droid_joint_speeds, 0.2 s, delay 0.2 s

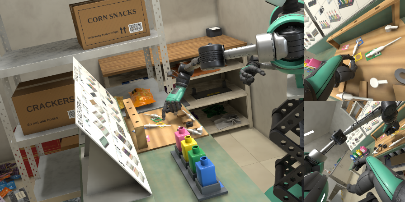R joints -27 12 -2 139 95 -79 15, 197 -6 183, -59 80 -1, 81 59 -1, 51, tips 15 14 124, 24 80 126, 6 80 125, -10 40 66, -21 39 60. L joints 93 7 -112 67 65 -90 127, 581 69 36, 0 0 -100, -47 -88 0, 0, tips 33 -78 95, 29 -110 121, 5 -40 64, -10 -37 58, -22 -37 55. Torso joints 254. Base. Camera 33 1569 707, 38 -86 -34, -93 -34 -17

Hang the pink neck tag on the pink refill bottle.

[0.00, 0.00, 0.00, 0.00, 0.00, 0.00, 0.00, 0.47, 0.000, 0.000, 0.000, 0.000, 0.000, 0.000, 0.000, 0.000, 0.000, 0.000, 0.000, 0.000, 0.000, 0.000, 0.000, -0.06, -0.02, -0.01, -0.05, -0.03, 0.04, 0.01, 1.00, 0.000, 0.000, 0.000, 0.000, 0.000, 0.000, 0.000, 0.000, 0.000, 0.000, 0.000, 0.000, 0.000, 0.000, 0.000, 0.000, 0.000, 0.000, 0.00]
